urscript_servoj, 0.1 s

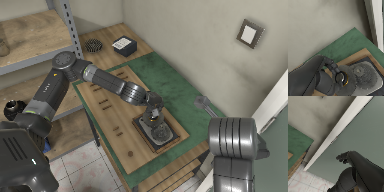R joints 118 23 -65 78 -110 103 -131, 580 -110 346, 0 0 -100, 100 0 0, 96, tips 15 -12 123, 21 106 124, 4 106 125, -13 107 122, -28 104 102. L joints 114 52 -98 112 64 -82 77, 542 237 124, 0 1 -100, -96 -26 0, 25, tips 15 -27 124, 24 -67 125, 7 -67 125, -10 -40 66, -21 -39 59. Torso joints 190. Base. Camera 259 -204 842, 30 58 -76, 89 -45 2
servoj([2.0526, 0.4093, -1.1399, 1.3674, -1.9237, 1.7943, -2.2871]) # right
rq_move(0) # right
set_thumb([0.015, -0.012, 0.123]) # right
set_index([0.021, 0.106, 0.124]) # right
set_middle([0.004, 0.106, 0.125]) # right
set_ring([-0.013, 0.107, 0.122]) # right
set_little([-0.028, 0.104, 0.102]) # right
servoj([1.9815, 0.9140, -1.7027, 1.9527, 1.1141, -1.4235, 1.3383]) # left
rq_move(189) # left
set_thumb([0.015, -0.027, 0.124]) # left
set_index([0.024, -0.067, 0.125]) # left
set_middle([0.007, -0.067, 0.125]) # left
set_ring([-0.010, -0.040, 0.066]) # left
set_little([-0.021, -0.039, 0.059]) # left
set_torso([0.190])
set_base([0.000, 0.000, 0.0000])

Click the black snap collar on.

servoj([1.9774, 0.9151, -1.7052, 1.9569, 1.1059, -1.4229, 1.3419]) # left
rq_move(188) # left
set_thumb([0.015, -0.026, 0.124]) # left
set_index([0.024, -0.067, 0.126]) # left
set_middle([0.007, -0.067, 0.126]) # left
set_little([-0.021, -0.039, 0.060]) # left
set_base([0.000, 0.000, -0.0001])
